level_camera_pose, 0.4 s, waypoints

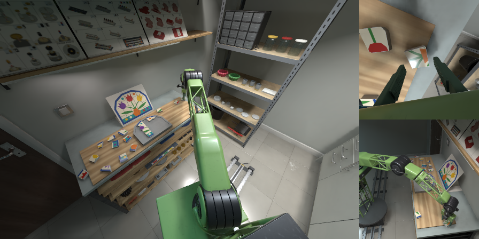R 54 811 1189, 0 100 -1, 19 1 98, 67. Base. Camera 1740, 0 70 71, 100 0 0
R514703547500600499519501598067 B500500500

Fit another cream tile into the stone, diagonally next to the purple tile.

R513708547500600500518500598067
